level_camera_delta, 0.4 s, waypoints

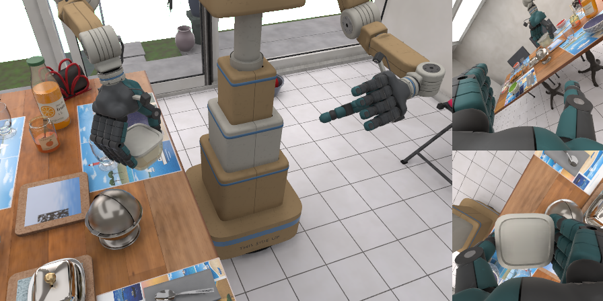R -231 620 734, 18 97 -16, -62 -1 -78, 95, tips 0 -67 180, 43 53 183, 14 53 183, -14 53 183, -43 53 183. L 309 546 777, -91 13 -40, -22 67 71, 156, tips 0 97 180, 43 -93 183, 14 -93 183, -14 -93 183, -43 -93 183. Camera 1576, 0 66 75, 100 0 0

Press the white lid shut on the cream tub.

R354505489499539504485t500520500i500491499m500490499r500490499l500491499 L500500500500500500500t500500500i500500500m500500500r500500500l500500500
